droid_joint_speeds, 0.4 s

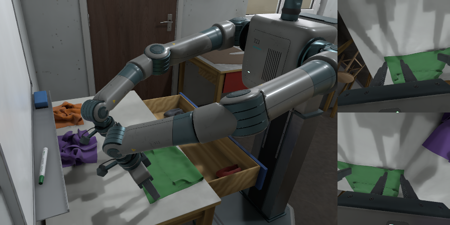R joints 81 -1 -108 34 -67 94 28, 674 -55 808, -42 -3 -91, 7 -100 -1, 46. L joints 86 13 -115 53 119 -86 38, 654 133 807, -42 -4 -91, 8 -100 0, 46. Torso joints 703. Base. Camera 911 714 1469, -40 -77 -49, -90 44 5

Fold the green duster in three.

[-0.04, -0.05, -0.01, -0.12, -0.01, 0.01, -0.07, 0.64, -0.04, -0.02, 0.01, -0.04, -0.02, 0.01, -0.02, 0.64, 0.000, 0.000, 0.000, 0.000]
